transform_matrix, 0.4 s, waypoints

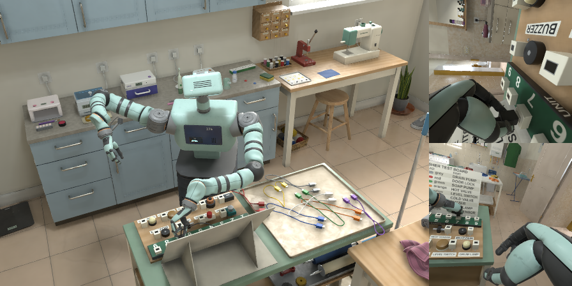R 432 -328 247, 0 50 -86, 100 0 0, 15, tips 12 20 105, 13 59 106, 5 36 62. L 697 -24 68, 58 21 -79, -48 87 -12, 5, tips 12 -27 104, 13 -51 105, 5 -38 53. Base. Camera 1895 272 1320, -83 -10 -55, -11 99 -2
right matrix: 0.003 1.000 0.001 0.432 0.865 -0.003 0.502 -0.328 0.502 -0.001 -0.865 0.247; gripper: 0.015; thumb: 0.012 0.020 0.105; index: 0.013 0.059 0.106; middle: 0.005 0.036 0.062
left matrix: -0.659 -0.484 0.575 0.697 -0.454 0.866 0.209 -0.024 -0.599 -0.124 -0.791 0.068; gripper: 0.005; thumb: 0.012 -0.027 0.104; index: 0.013 -0.051 0.105; middle: 0.005 -0.038 0.053
base: 0.000 0.000 0.000

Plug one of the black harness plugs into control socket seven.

right matrix: 0.003 1.000 0.000 0.432 0.865 -0.003 0.502 -0.328 0.502 -0.002 -0.865 0.247; index: 0.012 0.059 0.106; middle: 0.005 0.036 0.063
left matrix: -0.661 -0.485 0.572 0.699 -0.453 0.866 0.211 -0.023 -0.598 -0.120 -0.792 0.060; gripper: 0.000; thumb: 0.017 -0.059 0.088; index: 0.020 -0.020 0.087; middle: 0.005 -0.038 0.052
